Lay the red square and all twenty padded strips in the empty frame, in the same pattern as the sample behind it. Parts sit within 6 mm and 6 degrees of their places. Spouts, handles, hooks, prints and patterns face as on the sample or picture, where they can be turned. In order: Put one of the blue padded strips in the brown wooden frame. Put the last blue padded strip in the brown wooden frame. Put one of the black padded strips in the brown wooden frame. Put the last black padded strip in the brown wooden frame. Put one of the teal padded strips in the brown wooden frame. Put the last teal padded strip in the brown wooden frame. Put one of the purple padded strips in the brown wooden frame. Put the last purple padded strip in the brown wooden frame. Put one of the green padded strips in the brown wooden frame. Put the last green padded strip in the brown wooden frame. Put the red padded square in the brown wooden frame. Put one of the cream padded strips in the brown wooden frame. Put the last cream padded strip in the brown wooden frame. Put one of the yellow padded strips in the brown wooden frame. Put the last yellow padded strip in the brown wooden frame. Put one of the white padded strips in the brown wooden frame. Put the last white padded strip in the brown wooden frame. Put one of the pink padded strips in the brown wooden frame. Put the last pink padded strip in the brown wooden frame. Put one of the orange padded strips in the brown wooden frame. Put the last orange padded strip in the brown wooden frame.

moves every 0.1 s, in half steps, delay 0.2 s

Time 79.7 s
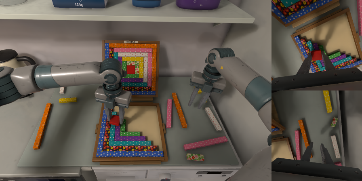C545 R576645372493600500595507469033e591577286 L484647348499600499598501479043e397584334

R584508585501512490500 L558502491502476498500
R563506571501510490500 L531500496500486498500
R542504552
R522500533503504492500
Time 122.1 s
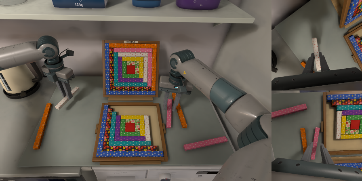C545 R544647368499600500401500517033e576580289 L425644377500600500588500452020e351582340

L676500452500572498500
L678502463500572498500e669492502
L678504469500572498500
L678506477502572498500
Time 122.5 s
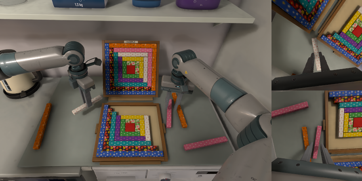C545 R545648369500600500402500517033e576580289 L453644368500600499562500422020e375582343

L676506482502570498500
L663508487502566498500
L644508492502558498500
L605506496502542498500
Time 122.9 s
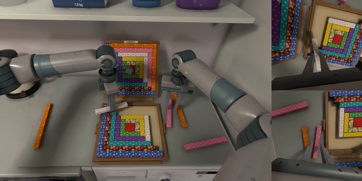C545 R545648369500600500402500517033e576580289 L482646365499600499527499404020e404580339

L567504499502528498500
L532500500
hold
hold
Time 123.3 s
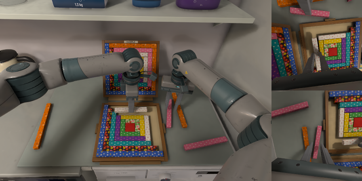C545 R545648369500600500402500517033e576580289 L499647365499600499504499400020e420580333

L498498498
hold
hold
hold
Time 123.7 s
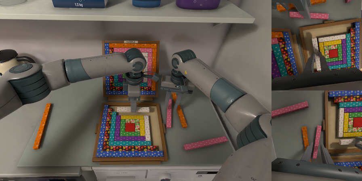C545 R545648369500600500402500517033e576580289 L500647365500600500502500400020e421580333

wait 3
R496510498 L498510498
R496522498 L498524498
R496532498 L496530498e505516493
R496534498 L495528495e501510496
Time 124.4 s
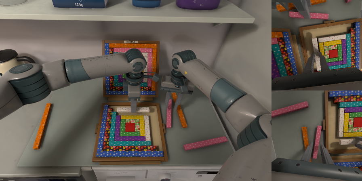C545 R545648369500600500402500517033e576581289 L500648365500600500502500400020e421580333

R496528498 L491518493e496508499
R496522498 L489510489
R498510500500500500500 L489502491
R498504500500500500477 L491500493500500498510
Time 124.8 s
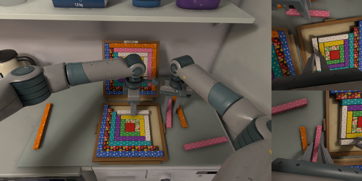C545 R544654368500600500402500517033e575583289 L500652364500600500502500400020e420582333

L495498495500502498508
hold
L498498498500500500500
R498498498 L498496498
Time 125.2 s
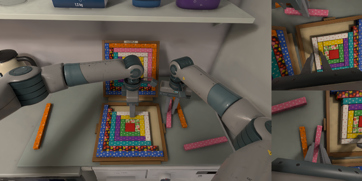C545 R544655369500600500402500517021e575584289 L499653364501600500502500400028e418583333

R498488498 L498488498
R497476496 L496478498
R493460491500498500500 L486470496500504500500
R484452484500496500500 L469466494500512500504
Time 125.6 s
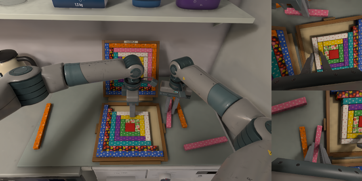C545 R544654369500600500402500517021e575583289 L499652364500600500502500400028e418582333

R464452463500490500500 L431468489500528500500
R441460442500486500500 L389472484500544500500
R421472423498480500500e517490478 L351478479500558500500e343494548
R411482412498478500500e514494482 L326482475498568500500
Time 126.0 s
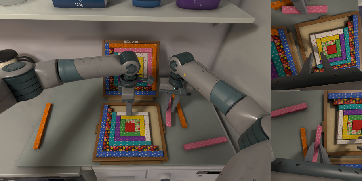C545 R540647364500600501401500513021e577580287 L491647362500600500490500400032e408580338

R412494414498478500500e510498487 L314486474498572500500
R423504424498482500500 L310490473498574502500
R445506442498486502500 L310494471498576502500
R464506463 L310498471498576502500
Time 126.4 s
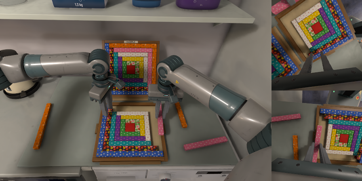C545 R527646351501600501400501502021e580580284 L463645359501600501454501411032e379579343

R480502481 L310502473498576502500
L308504473498576502500
L308508473498576502500e323494453
L312510472498574502500
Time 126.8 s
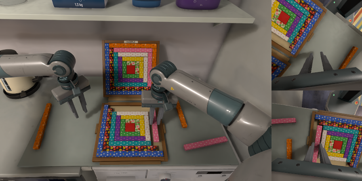C545 R523647347500600500400500498021e580580283 L434645354500600501422501437032e349580340

L330512474498568502500
L354512477498558500500
L395510484500542500500
R500498498 L433506489500528500500
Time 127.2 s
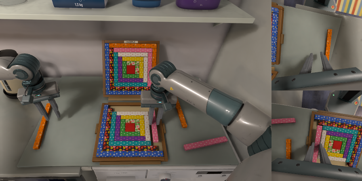C545 R523647346500600500400500498021e580580283 L406646350500600500404500471032e323579330

hold
L486500496
hold
hold
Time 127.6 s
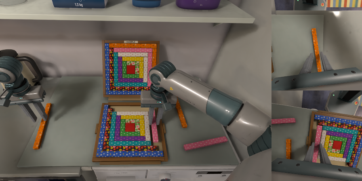C545 R523647346500600500400500498021e580580283 L398647349501600500401501483032e315579325

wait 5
L502498500
hold
hold
hold
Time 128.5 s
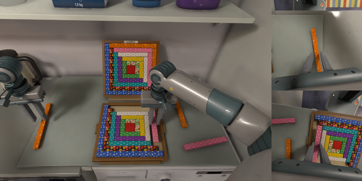C545 R523647346500600500400500498021e580580283 L397648349500600500401500483032e316579325

hold
R498512498
R498526498502498500500
R497532496
R495528493
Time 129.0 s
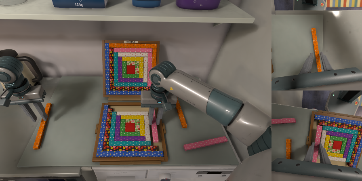C545 R523647346500600500400500498021e580581283 L398647349500600500401500483032e316579325

R491518491
R489510489
hold
R495502493500500500510
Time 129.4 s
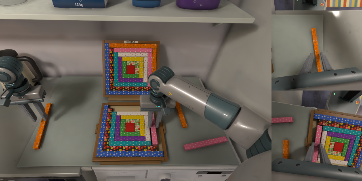C545 R522652346500600500400500497021e580583283 L398647349500600500401500483032e316579325

R499500496500500500508
R499500496
hold
R498496498
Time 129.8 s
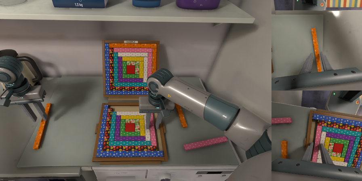C545 R521653345500600500400500497029e580583283 L398648349500600500401500483032e316579325

R498488498
R500478498500502500500
R509470495500506500500
R521466491500516500504
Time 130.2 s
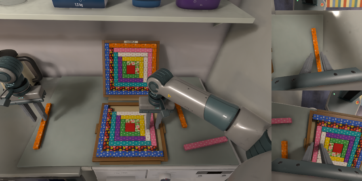C545 R521652345500600500400500497029e580583283 L398648349500600500401500483032e316579325

R551466482500536500500
R582468472500558500500
R614476462500580500500
R633482455500592500500
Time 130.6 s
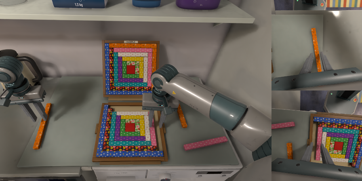C545 R526647344500600500400500509033e582581281 L398648349500600500401500483032e316579325

R643490452500600500500
R645494452498602500500
R645502452498602500500
R641508454498600498500e529488417
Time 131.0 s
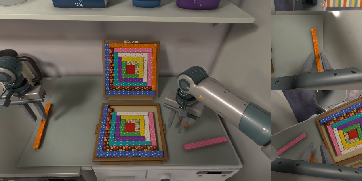C545 R550645336500600500421499561033e592579262 L398647349500600500401500483032e316579325

R629512456500592498500e524486426
R612512462500578498500
R580510472500556498500
R548506484500536498500
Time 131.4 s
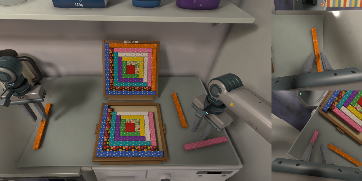C545 R571647330500600500463500593033e597576249 L398648349500600500401500483032e316579325

R521502493
hold
hold
hold
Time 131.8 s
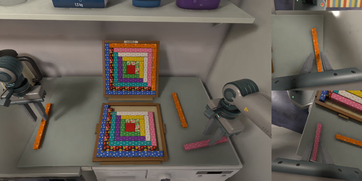C545 R578648328500600500478500597033e598576246 L398647349500600500401500483032e316579325

hold
hold
R498498498
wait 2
R498510498
R498522498
R498532498
R498534498
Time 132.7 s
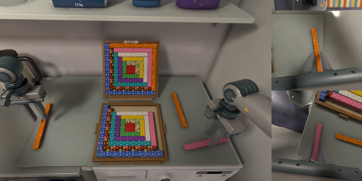C545 R578648328500600500478500597033e598577245 L398647349500600500401500483032e316579325

R498528498
R498520498
hold
R496504499502502500477
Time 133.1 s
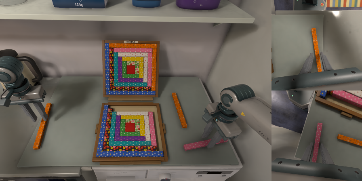C545 R578654328500600500478500597033e598578246 L398647349500600500401500483032e316579325

hold
hold
R498498498500500500500
hold
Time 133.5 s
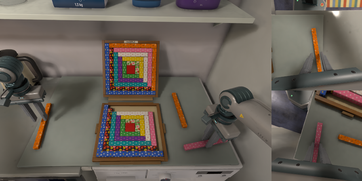C545 R578655328500600500478500598021e598578245 L398647349500600500401500483032e316579325

R498488498
R498476500
R492462503
R479454509
R446454525500504500500
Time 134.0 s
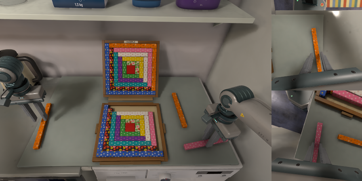C545 R578652328500600500478500598021e598578245 L398647349500600500401500483032e316579325

R415458546500506500500
R385468562500508500500
R369474574500510500500
R361482577500510500500e452508621
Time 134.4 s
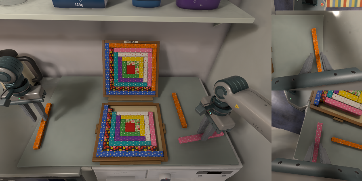C545 R567646334500600500481500598021e595578254 L398647349500600500401500483032e316579325

R359486579500510500500e443506626
R357492576500510500500
R357494578502510500500
R357500578502510500500
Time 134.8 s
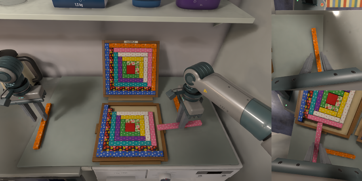C545 R545644346500600500486500599021e587579273 L398648349500600500401500483032e316579325

R357502578502510500500
R359506579500510500500
R361508575500510500500
R372510568502510500500
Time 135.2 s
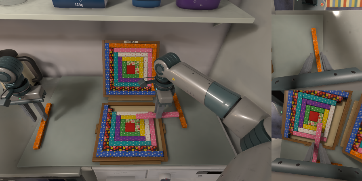C545 R522645359500600500492500600021e573581291 L398648349500600500401500483032e316579325

R390510558502508500500
R420506542
R450504526
R476500511502502502500
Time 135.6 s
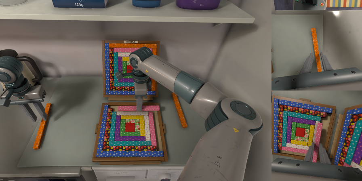C545 R503646369501600499497501600021e559583305 L398648349500600500401500483032e316579325

R492500503
hold
hold
hold
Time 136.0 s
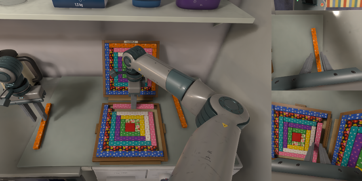C545 R500647370500600500498500600021e557583306 L398647349500600500401500483032e316579325

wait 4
R502510498500500498500
R502524500
R500530498
R497528496
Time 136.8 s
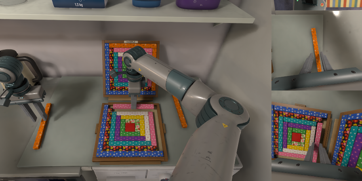C545 R500648371500600500498500600021e556584306 L398648349500600500401500483032e316579325

R493518491
R491510489
R491504491
R495502493500500500510
